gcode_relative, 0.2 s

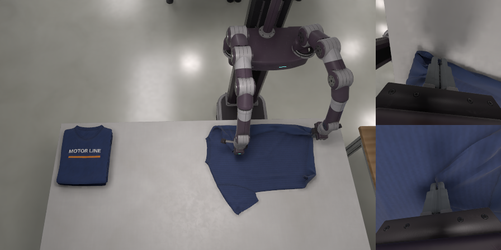R 530 -175 35, -8 0 -100, -100 0 8, 3. L 442 290 39, -17 0 -99, 99 0 -17, 6. Base. Camera 1171 -448 1732, -43 0 -90, 1 100 -1

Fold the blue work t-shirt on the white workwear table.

T1 G91 G1 X0.0 Y0.0 Z0.0 A0.0 B0.0 C0.0 S0.0
T2 G91 G1 X0.5 Y-0.4 Z-0.2 A0.0 B0.0 C0.0 S4.9
